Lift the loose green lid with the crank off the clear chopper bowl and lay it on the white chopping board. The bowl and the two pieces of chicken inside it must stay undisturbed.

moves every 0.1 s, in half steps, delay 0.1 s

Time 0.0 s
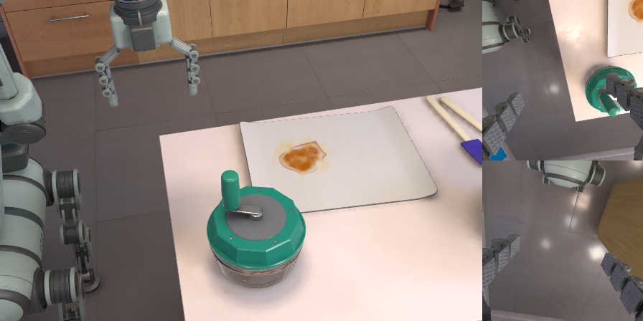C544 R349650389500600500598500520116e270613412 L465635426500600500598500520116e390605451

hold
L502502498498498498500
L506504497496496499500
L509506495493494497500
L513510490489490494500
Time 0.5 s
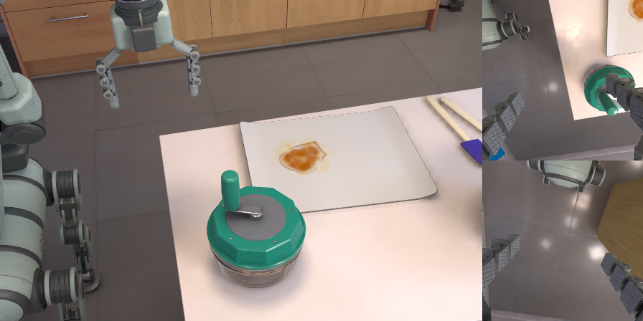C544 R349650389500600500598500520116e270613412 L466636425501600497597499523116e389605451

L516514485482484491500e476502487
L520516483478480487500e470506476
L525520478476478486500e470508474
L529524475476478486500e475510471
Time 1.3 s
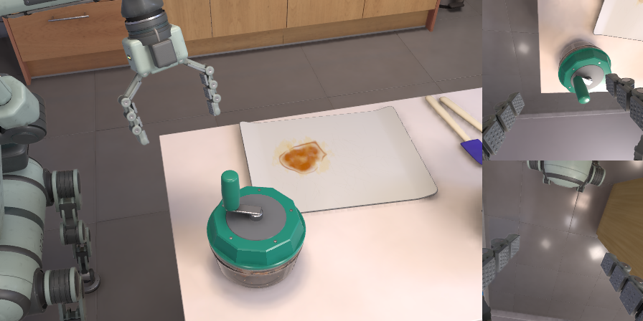C544 R349650389500600500598500520116e270613412 L478645416525591468585495553116e379608441

L529524477476480486500
L525520480478480487500
L520516485478480489500
L516512487482482489500
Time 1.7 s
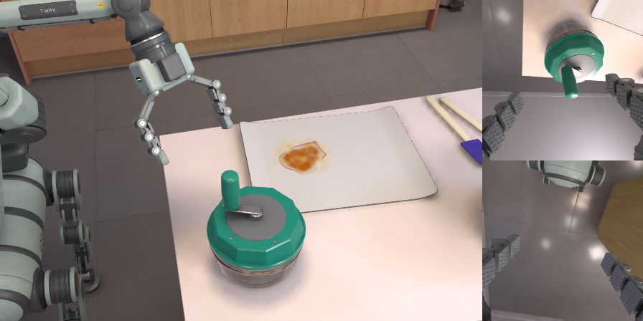C544 R349651389500600500598500520116e270613412 L484650411539582458575498566116e375610439

L513510490487488492500
L509508493491492495500
L505504495
L502500498
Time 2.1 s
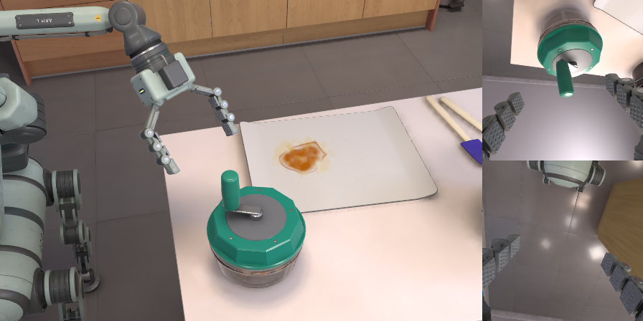C544 R349650389500600500598500520116e270613412 L486652409546577455570500571116e373611437

hold
hold
L500504500
L505516495
L512530488500500500460e510502497
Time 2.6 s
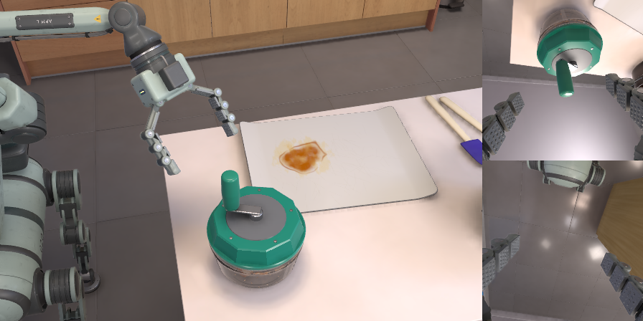C544 R349650389500600500598500520116e270613412 L486652409546577455570500571116e373611437

L521550481500500500460e519504491
L528564473500500500460e526508484
L534560469
L535546466
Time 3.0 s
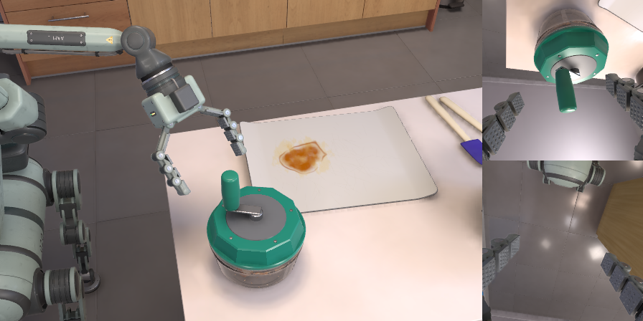C544 R349650389500600500598500520116e270613412 L491664404546577455570500571116e379612434

L526520474
L518498483
L509486491
L502486498500500498460
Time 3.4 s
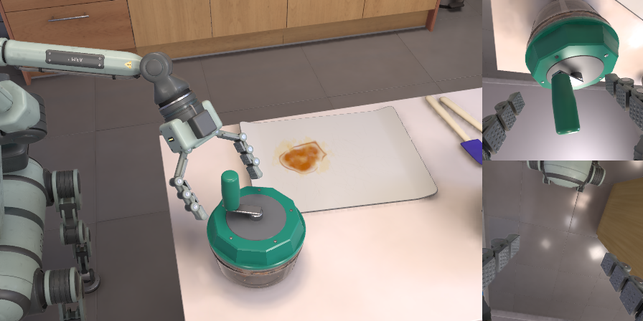C544 R349650389500600500598500520116e270613412 L497667399546577455570500571108e384614431

L500486500500500498460
L500486500498500500460
L500486500498500500460
L500488500500500500460
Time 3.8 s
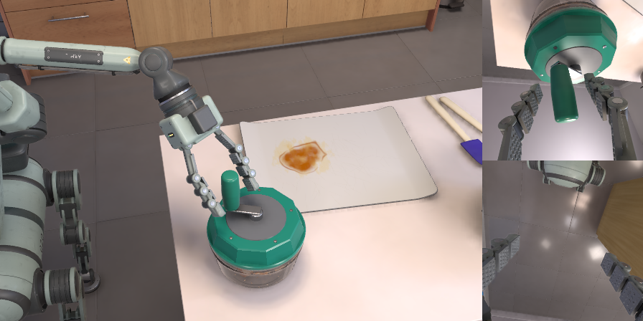C544 R349650389500600500598500520116e270613412 L497664399546576455570500572052e383614432

L500488500500500500460
L500490500500500500470
hold
hold
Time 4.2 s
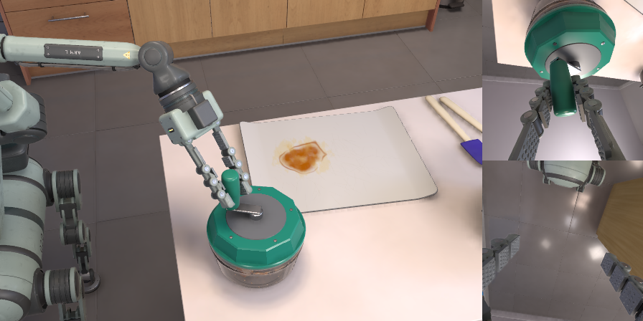C544 R349651389500600500598500520116e270613412 L497662399546577455570500572028e383614432

hold
L500486500
L500470500
L498448500e500494510
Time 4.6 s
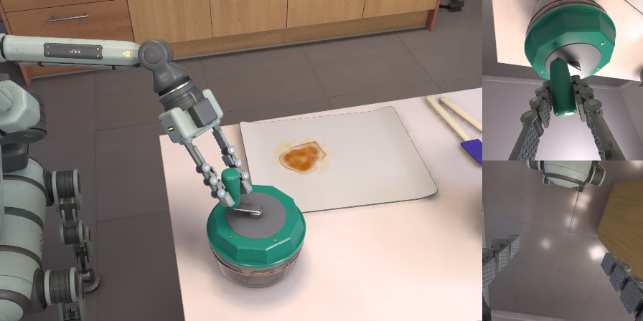C544 R349651389500600500598500520116e270613412 L497660399546577455570500572028e384614432

L501434504e504492516
L516434526e519488521
L534446549500496498500e532486527
L547468570500494498500
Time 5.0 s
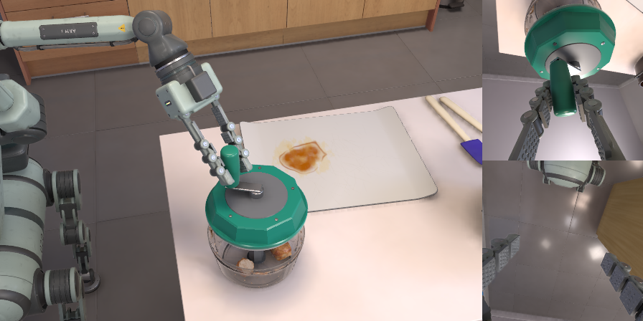C544 R349650389500600500598500520116e270613412 L499647403546577456570500572028e388611436

L550486579500490498500
L553498581498486498500
L555504581500484498500
L553506581501484496500
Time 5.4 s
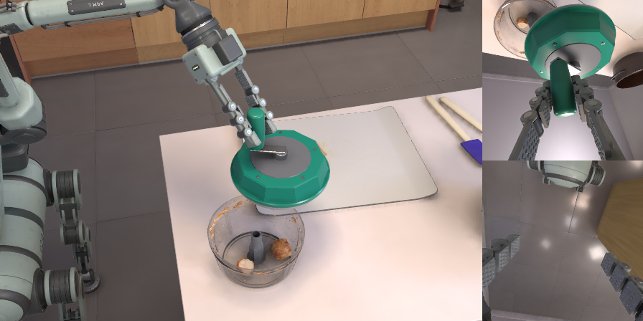C544 R349650389500600500598500520116e270613412 L510644420550576459563500578028e397610442

L548508578501484492500e525496520
L544512578500484490500e519494521
L542516579502484490500e519498515
L542522577502484490500e520500513
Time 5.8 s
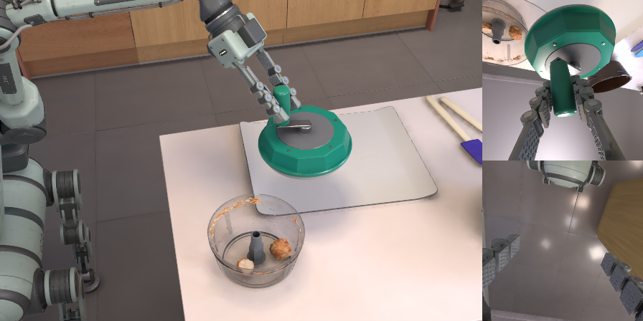C544 R349650389500600500598500520116e270613412 L521647438558574466553496584028e402609446

L542526575502484488500e520500515
L541536573500484488500e522502511
L537548569500484490500e527512494
L528558554500486490500e523512490
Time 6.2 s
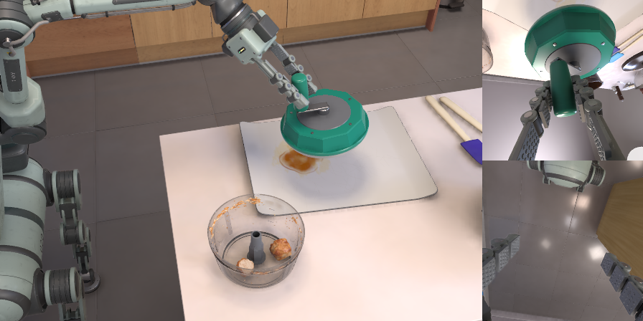C544 R349650389500600500598500520116e270613412 L531654454568569474543492590028e407611448

L520564537500488490500e514506498
L507552519501492492500e505500503
L499538506501496496500e501500504
L498518500
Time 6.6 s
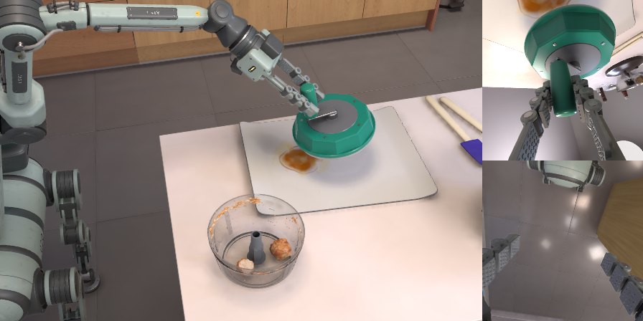C544 R349650389500600500598500520116e270613412 L534667461574564480535489593028e409611448

hold
hold
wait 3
L500496498
hold
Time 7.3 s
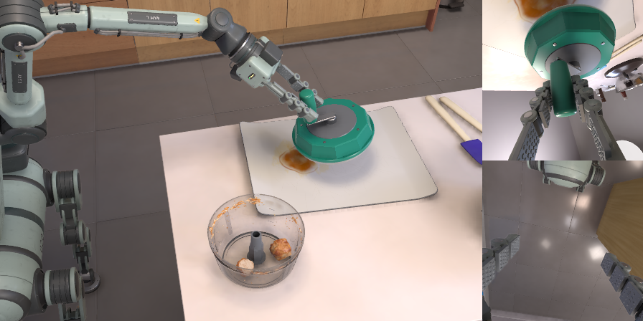C544 R349650389500600500598500520116e270613412 L534669461574564480535489593028e409611448

hold
hold
L500512500
L498528500e507504493
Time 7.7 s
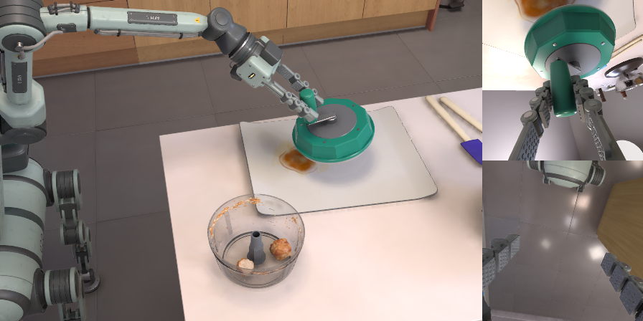C544 R349650389500600500598500520116e270613412 L534669461574564480535489593028e410611448

L498538500e512510484
L500542500e511508492
L500536500e509504503
L498524500e505500505
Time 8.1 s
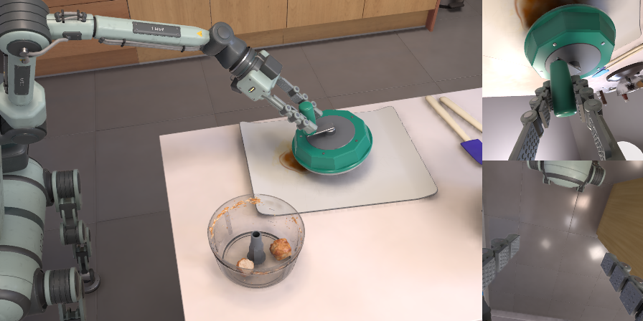C544 R349651389500600500598500520116e270613412 L534678461574564480535489593028e412613447

L498510500e502500502
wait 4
L500500502
hold
hold
hold
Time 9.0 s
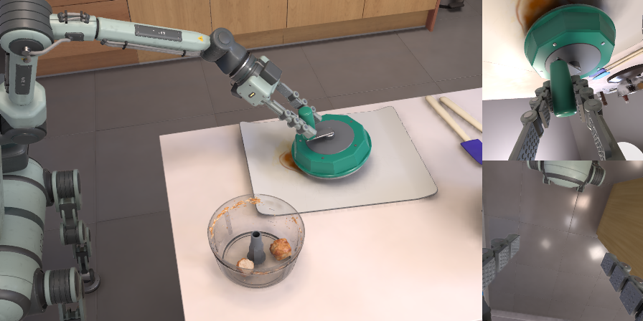C544 R349650389500600500598500520116e270613412 L534679461574564480535489593028e412613447

L500502500500498500519
hold
hold
hold
hold
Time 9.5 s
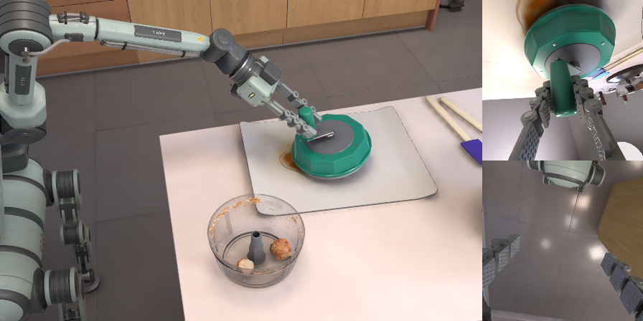C544 R349650389500600500598500520116e270613412 L534679461575564480534489593029e412613447

hold
hold
hold
L494490503500500500540
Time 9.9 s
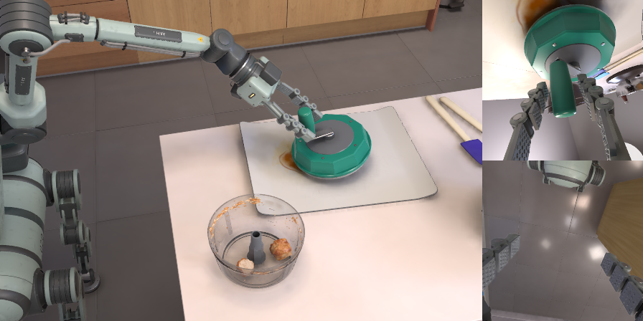C544 R349650389500600500598500520116e270613412 L534680461574564480534489593047e412613447

L483474505500500500540
L465452509500500500540
L449430512500500500540e445482494
L442418515500500500539e436482493
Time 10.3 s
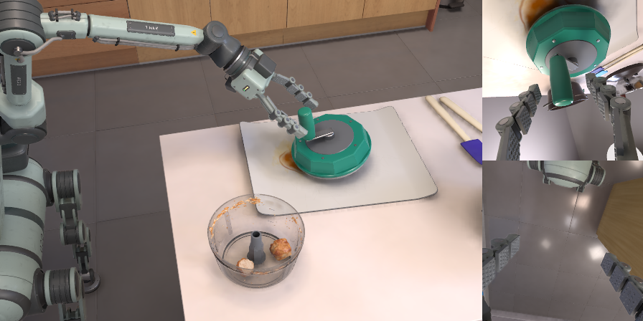C544 R349651389500600500598500520116e270613412 L529672463575564480534489593084e404610445

L440416515e438486491
L449428514e448492494
L461446510e463496497
L477466506
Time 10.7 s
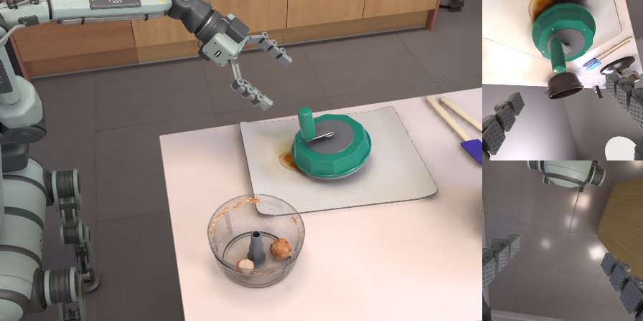C544 R349651389500600500598500520116e270613412 L517655466575564481534489593116e392608444

hold
L500498500
hold
hold
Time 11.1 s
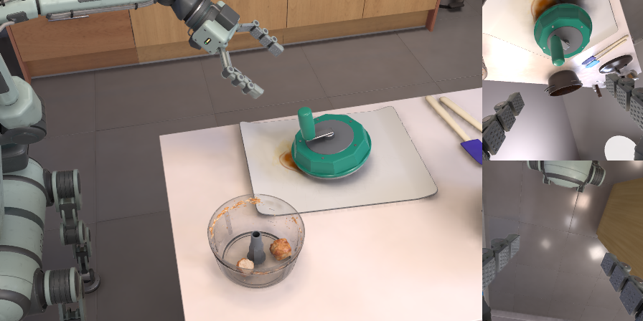C544 R349651389500600500598500520116e270613412 L515652466574564481534489593116e391608444

hold
hold
hold
hold
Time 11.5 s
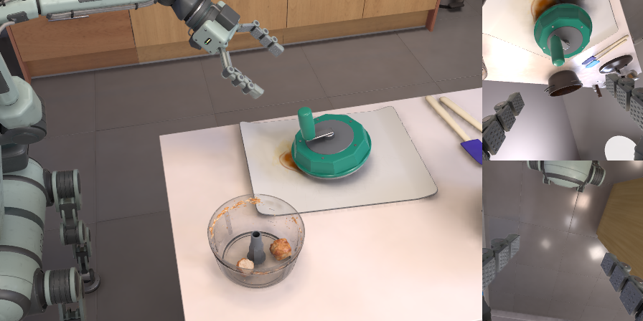C544 R349650389500600500598500520116e270613412 L515652466574564480534489593116e391608444

hold
hold
hold
hold
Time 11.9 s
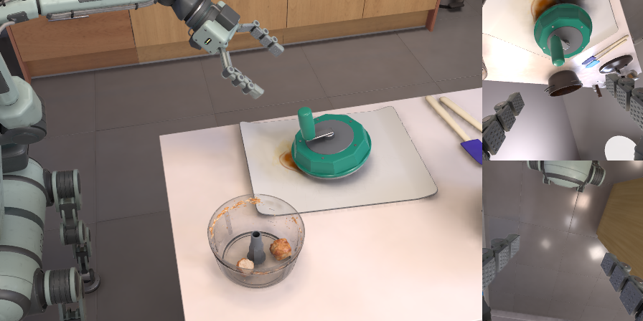C544 R349650389500600500598500520116e270613412 L515652466575564480534489593116e391608444

done
